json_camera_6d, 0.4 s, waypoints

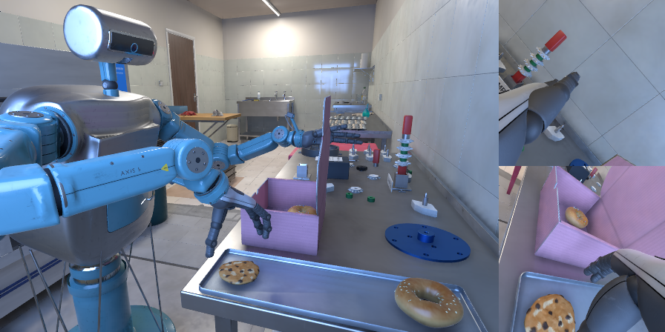R -24 155 598, 2 97 26, 80 -17 57, 96, tips 15 -18 121, 21 111 121, 4 111 123. L 287 -85 949, 31 22 -92, -95 2 -31, 30, tips 56 -104 74, 27 -144 97, 4 -153 102. Base. Camera 380, -2 -97 -26
{"right": {"position": [-0.024, 0.155, 0.598], "rotation": [-0.597, -0.195, 0.778, 0.802, -0.175, 0.572], "gripper": 0.096, "thumb": [0.015, -0.018, 0.121], "index": [0.021, 0.111, 0.121], "middle": [0.004, 0.111, 0.123]}, "left": {"position": [0.287, -0.085, 0.949], "rotation": [0.046, -0.975, -0.218, -0.950, 0.025, -0.312], "gripper": 0.030, "thumb": [0.056, -0.104, 0.074], "index": [0.027, -0.144, 0.097], "middle": [0.004, -0.153, 0.102]}, "base": [0.000, 0.000, 0.000]}

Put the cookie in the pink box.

{"right": {"position": [-0.023, 0.195, 0.608], "rotation": [-0.600, -0.190, 0.777, 0.799, -0.167, 0.577], "gripper": 0.096, "thumb": [0.015, -0.011, 0.124], "index": [0.021, 0.105, 0.124], "middle": [0.004, 0.106, 0.126]}, "left": {"position": [0.287, -0.085, 0.949], "rotation": [0.046, -0.975, -0.218, -0.950, 0.025, -0.312], "gripper": 0.030, "thumb": [0.056, -0.104, 0.074], "index": [0.027, -0.144, 0.097], "middle": [0.004, -0.153, 0.102]}, "base": [0.000, 0.000, 0.000]}
